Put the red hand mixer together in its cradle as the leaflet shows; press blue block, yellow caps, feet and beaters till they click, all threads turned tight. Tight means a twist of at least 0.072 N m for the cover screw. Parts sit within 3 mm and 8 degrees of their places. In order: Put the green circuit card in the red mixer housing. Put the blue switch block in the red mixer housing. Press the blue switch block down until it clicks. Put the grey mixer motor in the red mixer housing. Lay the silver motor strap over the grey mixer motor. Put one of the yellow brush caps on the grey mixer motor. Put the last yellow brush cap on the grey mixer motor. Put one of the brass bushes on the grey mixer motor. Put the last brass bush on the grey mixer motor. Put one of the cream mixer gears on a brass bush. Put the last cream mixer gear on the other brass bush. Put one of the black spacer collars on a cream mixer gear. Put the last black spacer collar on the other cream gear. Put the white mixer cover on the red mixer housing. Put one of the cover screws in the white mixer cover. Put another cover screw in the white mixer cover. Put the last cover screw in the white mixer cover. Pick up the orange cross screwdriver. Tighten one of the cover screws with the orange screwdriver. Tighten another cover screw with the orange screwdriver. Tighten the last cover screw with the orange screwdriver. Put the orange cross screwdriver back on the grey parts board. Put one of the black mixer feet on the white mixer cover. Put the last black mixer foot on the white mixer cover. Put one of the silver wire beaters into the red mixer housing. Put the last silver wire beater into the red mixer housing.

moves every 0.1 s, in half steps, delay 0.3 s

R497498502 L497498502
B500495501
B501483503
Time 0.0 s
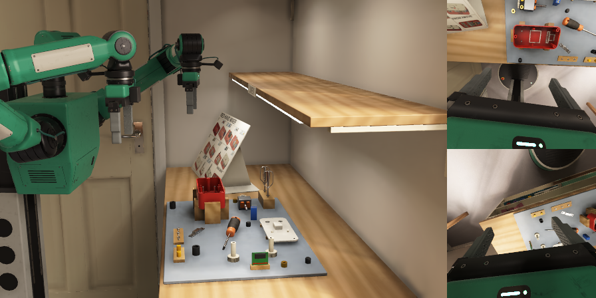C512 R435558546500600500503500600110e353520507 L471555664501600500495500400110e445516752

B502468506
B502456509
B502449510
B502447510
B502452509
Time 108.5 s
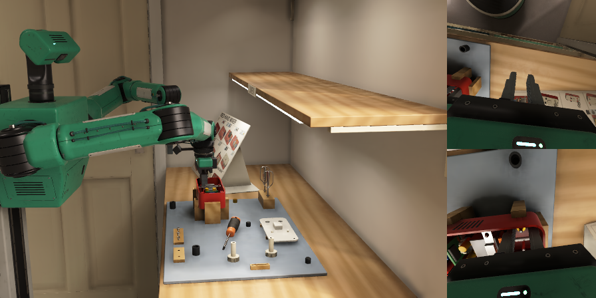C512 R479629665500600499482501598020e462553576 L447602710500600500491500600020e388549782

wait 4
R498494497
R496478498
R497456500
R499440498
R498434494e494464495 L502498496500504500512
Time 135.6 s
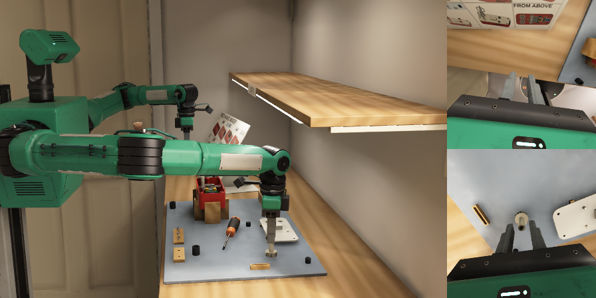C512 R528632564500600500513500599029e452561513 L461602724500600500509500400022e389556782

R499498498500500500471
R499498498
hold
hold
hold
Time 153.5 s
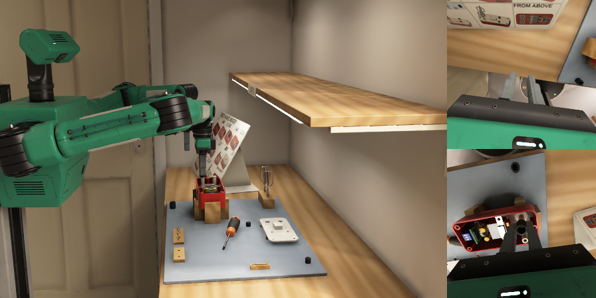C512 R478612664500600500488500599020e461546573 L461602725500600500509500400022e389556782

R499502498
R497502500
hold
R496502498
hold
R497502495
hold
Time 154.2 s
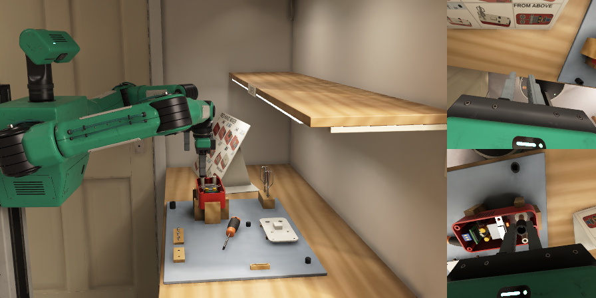C512 R478612664500600500488500599020e461546573 L461602725500600500509500400022e389556782

R499502496
hold
R499502498
hold
R496502498
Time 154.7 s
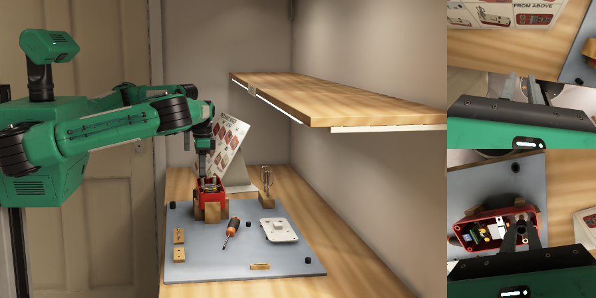C512 R478612664500600500488500599020e461546573 L461602725500600500509500400022e389556782

hold
hold
hold
R498506497
R498510497
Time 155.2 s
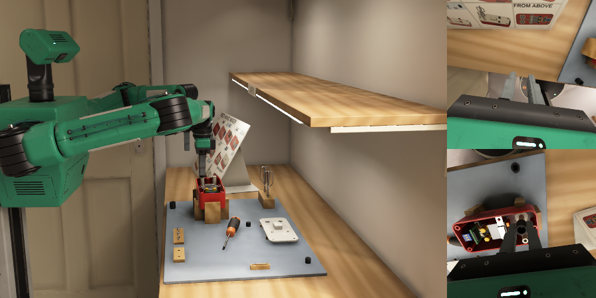C512 R478612664500600500488500599020e461546573 L461602725500600500509500400022e389556782

R498514497
R499498498500500500500
hold
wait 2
R498498497
hold
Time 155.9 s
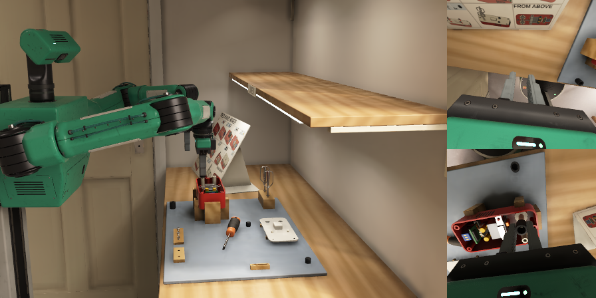C512 R478612664500600500488500599020e461546573 L461602725500600500509500400022e389556782

hold
hold
R496494498
hold
R498498497
R498504497
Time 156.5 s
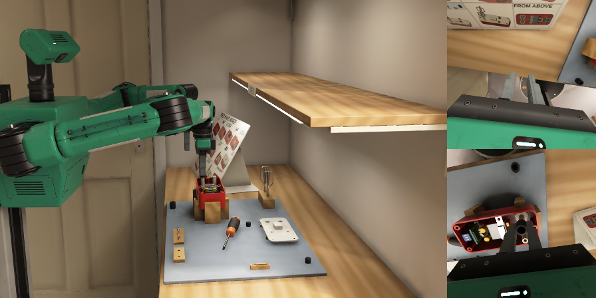C512 R478612664500600500488500599020e461546573 L461602725500600500509500400022e389556782

R498506497
R498508497
R499514498
R499498498
hold
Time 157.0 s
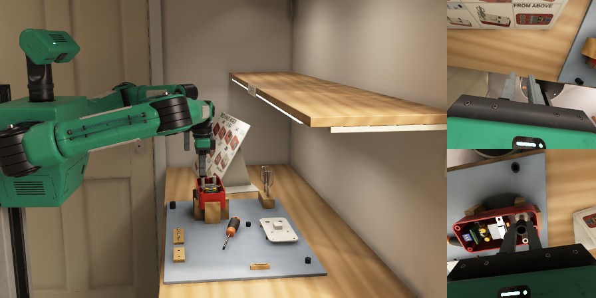C512 R478612664501600501488499599020e461546572 L461601724500600500509500400022e389556782

hold
hold
hold
hold
hold
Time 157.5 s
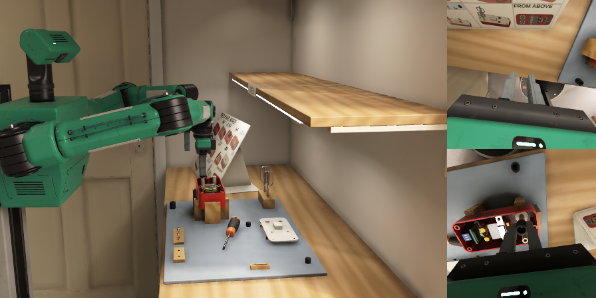C512 R478612664500600500488500599020e461546573 L461602725500600500509500400022e389556782

hold
R499496498
hold
R499496498
R499500498
R499504498
R499508498
R499510498
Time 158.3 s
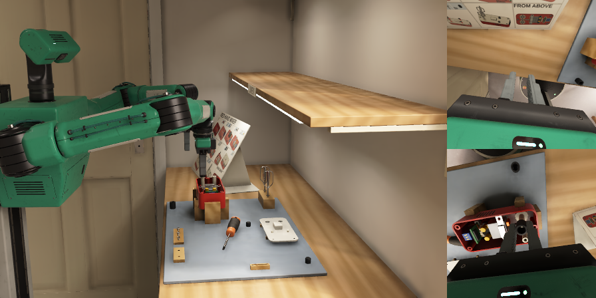C512 R478612664500600500488500599020e461546573 L461602725500600500509500400022e389556782

R499498498
hold
hold
hold
hold
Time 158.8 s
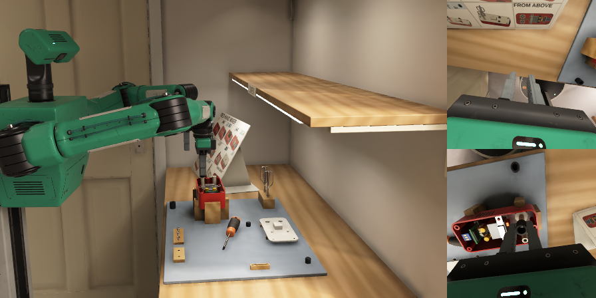C512 R479612664500600500488500599020e461546573 L461602725500600500509500400022e389556782

hold
R499500498
R500502497
R499502498
R497502500
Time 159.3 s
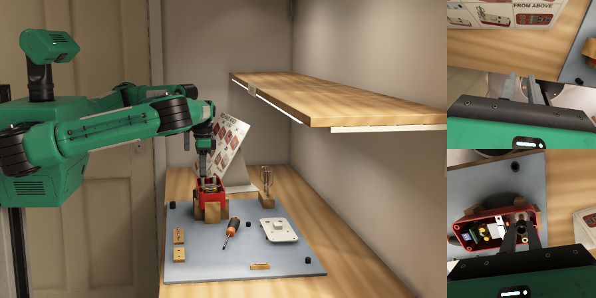C512 R479612664500600500488500599020e461546573 L461602725500600500509500400022e389556782

R496502501
R494502499
R495502496
R497502495
R498502494
